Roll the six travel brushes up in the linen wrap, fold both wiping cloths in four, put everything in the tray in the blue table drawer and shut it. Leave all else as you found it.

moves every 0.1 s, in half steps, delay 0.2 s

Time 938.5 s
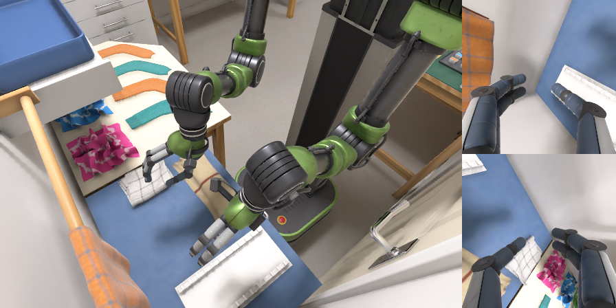C556 R453637327435565461431428496041t500470646i512528646m488528646e508628418 L483634284435559452532579553041t500529646i512472646m488472647e571632348

R507462456510474531500 L501476464476512500500
R506464460509476529500 L500476468478512499500
R505470469507480525500 L500480476483508500500
R505478479504486518500 L500484483487506501500
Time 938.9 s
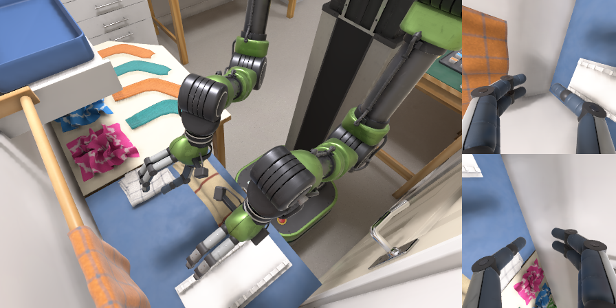C556 R454630318429554454449416481041t500470646i512528646m488528646e509625412 L483629277431552450536585537041t500529646i512472646m488472647e570632346

L501490491493504500500
L501494498
hold
hold
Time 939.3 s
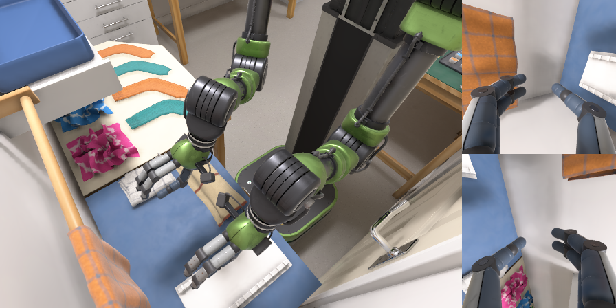C556 R455625313428547449461412473041t500470646i512528646m488528646e510624410 L483626273428547449538588528041t500529646i512472646m488472647e570631345

R502498501
hold
hold
hold
B500501500
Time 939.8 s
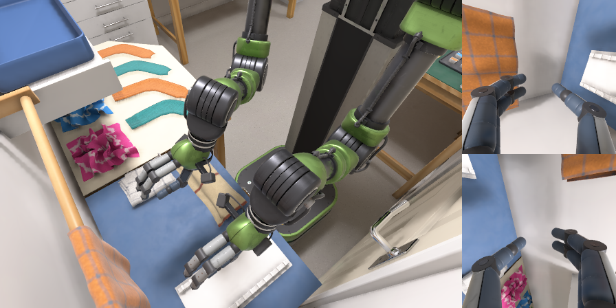C556 R455625313428547449462412473041t500470646i512528646m488528646e510624410 L483626272428547449538588528041t500529646i512472646m488472647e570631345

B500509500
L500498503 B501523499
B502537499
L509502491 B502545499
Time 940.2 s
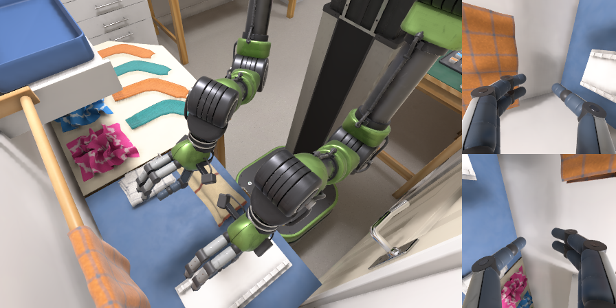C556 R455625312428547448461412474041t500470646i512528646m488528646e511624409 L484626271428547449539588527041t500529646i512472646m488472647e571631344

R507500490 B502545499
B502538499
B501525499
hold
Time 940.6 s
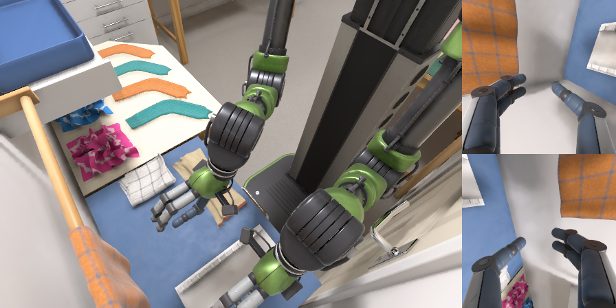C556 R467625294428547449462412473041t500470646i512528646m488528646e521624394 L495626254428547449538588528041t500529646i512472646m488472647e580631329

hold
hold
hold
hold
